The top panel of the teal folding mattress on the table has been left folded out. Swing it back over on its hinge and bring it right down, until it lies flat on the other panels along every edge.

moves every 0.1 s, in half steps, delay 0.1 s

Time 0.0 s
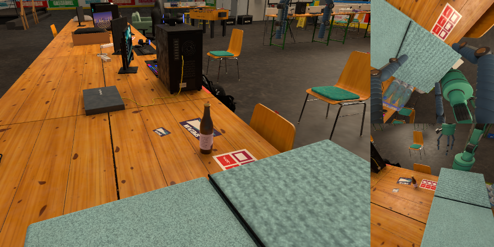C527 R577532446498600498488502599128e702442421

hold
R498508502496498504500
R496520504489496507500
R495536510483492513500
R491550511476488518500
R489564517474484522500
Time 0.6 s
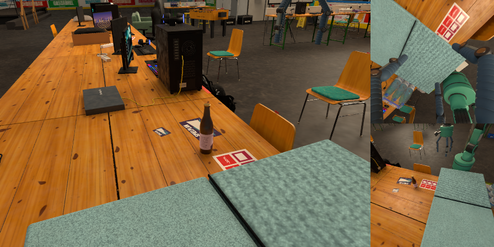C527 R576539447490598486482512598128e703443423

R486574521474484524500
R484586523476482524500
R484594525478480524500
R482600529478478522500
R481604531480476522500
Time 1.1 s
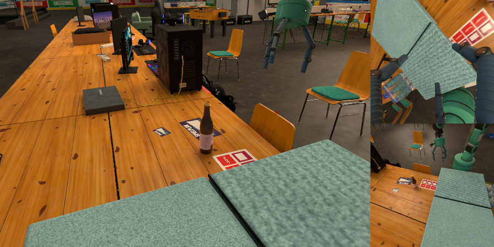C527 R572562453476589462461527588128e696448431

R481604531482474523500
R484604529482472521500
R484606529484472521500
R484606529486472521500
R486606527486472519500
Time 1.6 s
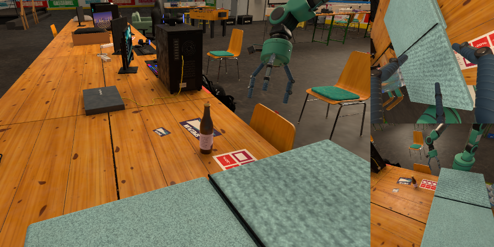C527 R567587461473578444437530571128e681459445

R484606529484472519500
R486606527484472519500
R488606523484474521500
R488606521482478523500
R489604517478480522500
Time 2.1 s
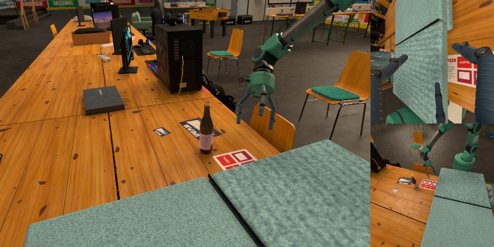C527 R563618468478562425414524545128e657487468

R491602513476482522500
R493600509474486522500
R496588504472490522500
R498576498470492522500
R499562494474496518500
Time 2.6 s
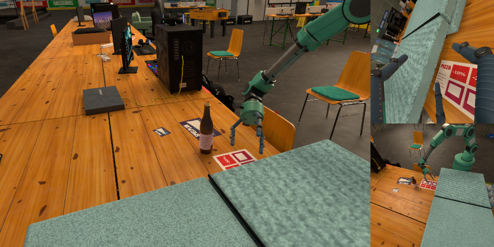C527 R561641470480541411405516529128e646513482

R502544494481498512500
R501520494489500507500
R500508498
hold
hold
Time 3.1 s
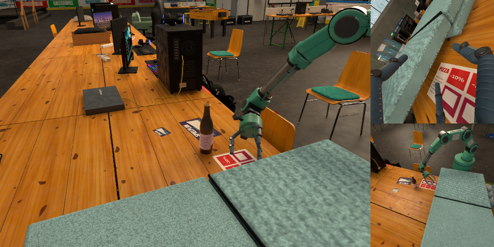C527 R562649469479528406404511525128e641530488

R500502496
R502504474
R506510450
R508514430
R510518425500500498500
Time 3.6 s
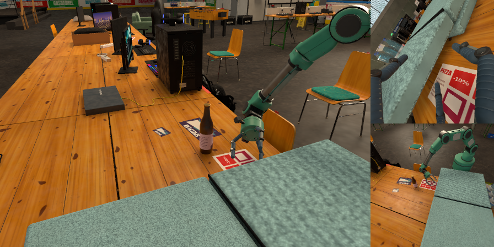C527 R562651462479528406404512525128e640529485

R511516421
R512508431500500498500
R511480459502500494500e510466471
R511450487505500490500e522446476
R506416501507500487500
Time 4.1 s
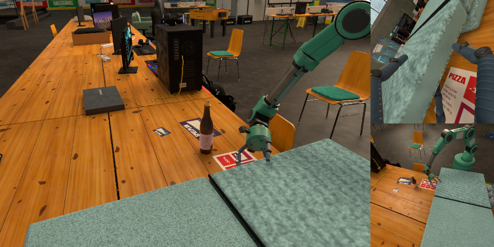C527 R565651446479530407404514526128e639524476

R502394500507500483500
R492384497508500481500
R485382493508498479500
R473382488510498477500
R463384483508496477500
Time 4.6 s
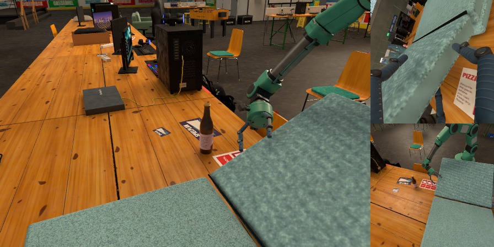C527 R564622445486540409408529527128e647499467

R452390478508496477500
R442396473508496475500
R430404470506496470500
R424414468505496468500
R417426463503498466500
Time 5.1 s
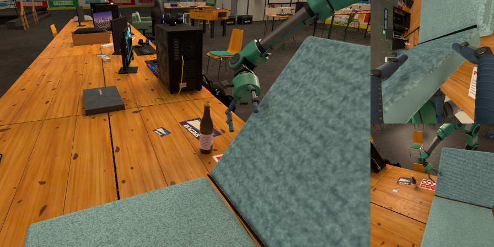C527 R549598439502548412417550525128e643491458

R413434459499498466500
R415450455495500465500
R420464451491504465500
R426474450489508465500
R430482452485510465500
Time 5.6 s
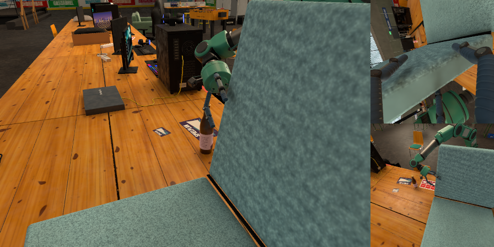C527 R528585429519541411438575522128e625506454

R436486454481512466500
R439486461479512468500
R441486467479514468500
R442482471476514470500
R442480479474514472500
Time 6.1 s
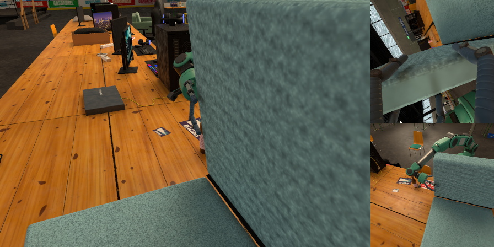C527 R514582420521522405463592513128e614522453

R439480483472516472500
R437478487472518472500
R437478489472518474500
R437478491472520476500
R434484492472522476500
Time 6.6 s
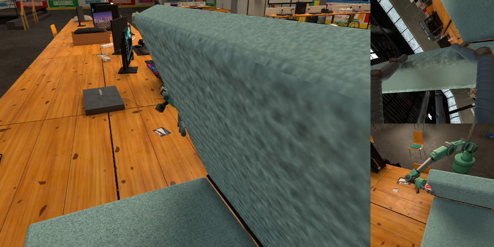C527 R497576415511496401487599495128e607540453

R430488492474524476500
R428498492478526476500
R421516485484528475500
R415532479492530477500
R416552469504530480500
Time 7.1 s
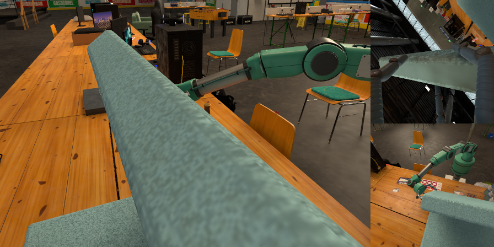C527 R476579411484480403507597478128e603552450

R421564461513528485500
R427576458519526488500
R433584458521524490500
R443588463523522490500
R451590468523522488500
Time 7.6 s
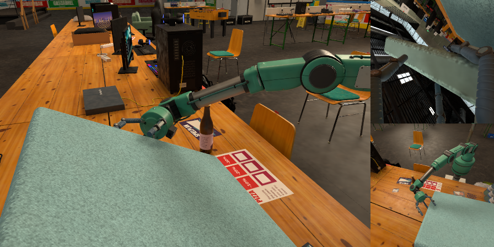C527 R457602403464499407511599495128e601559445

R460588475521520488500
R470578479519516490500
R479562486515514489500
R487538491509512491500
R493510493504508494500
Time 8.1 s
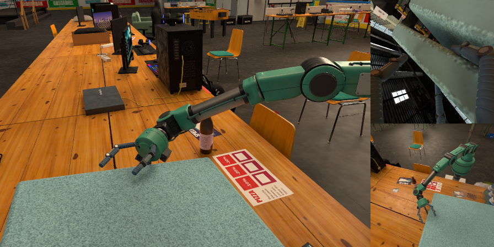C527 R450623399454516413518598508128e600562440

hold
hold
hold
R497488510500504498500
R496490524500506498500
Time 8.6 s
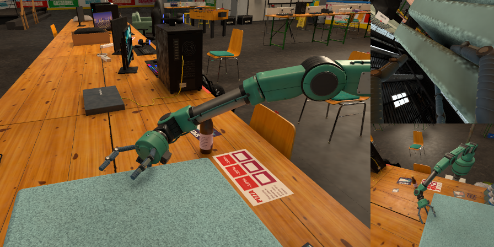C527 R449625399453517414519598509128e600561440

R495490538500506500500
R494488546502506500500
R496492546502506498500
R498492544504506498500
R498492550504506500500
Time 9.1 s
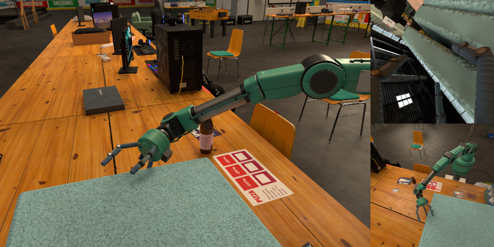C527 R448625407447516416520598506128e601560443

R500484550504506500500
R504462547
R509436541502504498500
R512412543
R519398542500502500500
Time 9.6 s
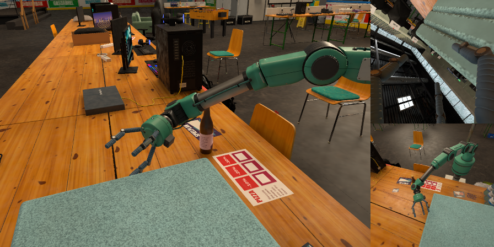C527 R449615418444517419520598506128e603552448

R517398536500502500500
R516402529
R512418523502500500500
R509446517
R505470508
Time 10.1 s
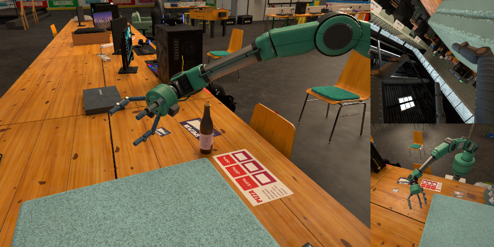C527 R453590427442517420520598506128e610529451

R502488502500500500500
hold
hold
hold
hold
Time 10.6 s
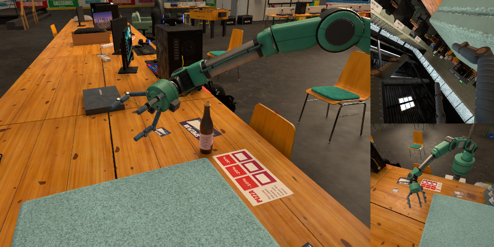C527 R454588427442517420520598506128e610528452

hold
hold
hold
hold
hold
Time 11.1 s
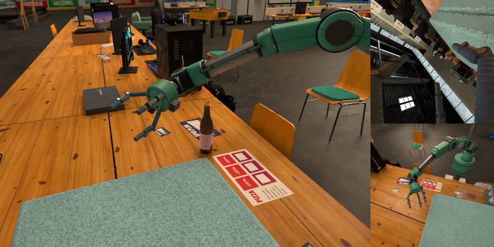C527 R454588427442517420520598506128e610528452

done
